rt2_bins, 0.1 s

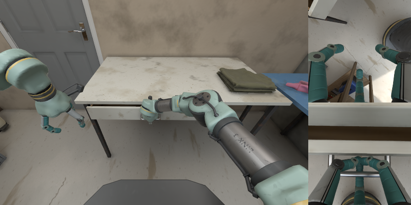R 688 24 686, 54 0 -84, -41 -87 -27, 0, tips 0 -2 144, 2 7 143, -8 5 146. L 443 318 919, 17 0 -99, -25 -97 -4, 79, tips 0 48 147, 41 -24 147, -41 -24 147. Base. Head 0 40. Camera 111 2 1296, 76 0 -65, 0 -100 0

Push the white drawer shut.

0 129 128 128 128 128 128 196 128 127 129 129 129 129 127 128 129 128 128 128 128 128 128 113 128 128 128 128 128 128 128 128 128 128 128 128 128 128
